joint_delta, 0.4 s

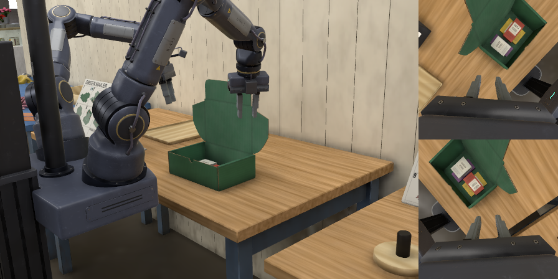R joints 10 20 12 100 -17 55 -46, 472 -221 245, 12 17 -98, 83 -56 0, 32. L joints 35 37 63 100 -49 67 -13, 474 154 244, 11 -18 -98, -83 -55 0, 32. Torso joints 539. Base. Camera -480 -1127 531, 64 72 -27, 74 -67 -4

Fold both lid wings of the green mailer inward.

R518596534358490581322500 L453603506353468597292500
